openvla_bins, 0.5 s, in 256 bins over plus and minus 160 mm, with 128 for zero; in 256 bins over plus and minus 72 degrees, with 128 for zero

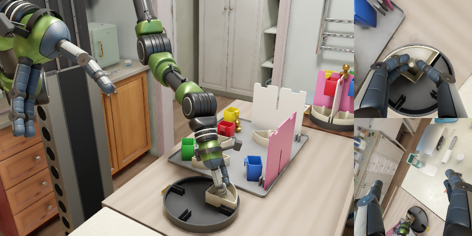R -166 -17 481, 38 90 -22, -89 42 19, 126, tips 0 -75 146, 12 74 147, -12 74 147. L 127 190 913, 33 86 40, -9 45 -89, 14, tips 0 16 145, 12 -15 147, -12 -15 147. Base. Camera 629, -3 -90 -43

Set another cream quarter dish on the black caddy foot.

128 128 128 128 128 128 255 128 128 128 128 128 128 128 128 128 128 121 124 128 128 128 48 128 128 128 128 128 128 128 128 128 128 128 128
